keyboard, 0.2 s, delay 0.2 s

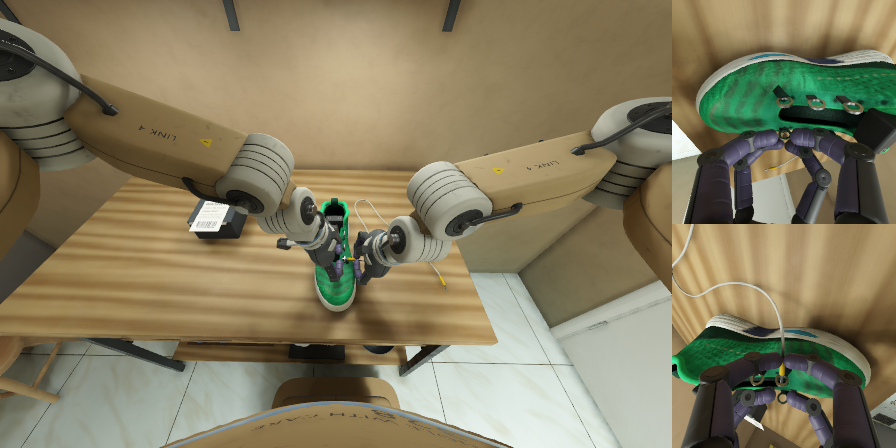R 46 456 291, -30 87 40, -5 40 -91, 1, tips 0 -10 130, 0 7 130. L 11 439 286, 34 91 25, -3 -26 97, 12, tips 0 15 130, 0 -14 130. Base. Head 0 48. Camera 520, 0 75 67, 100 0 0

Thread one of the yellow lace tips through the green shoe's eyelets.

R> a6 r3 s1 x1 L> d1 f2 w1
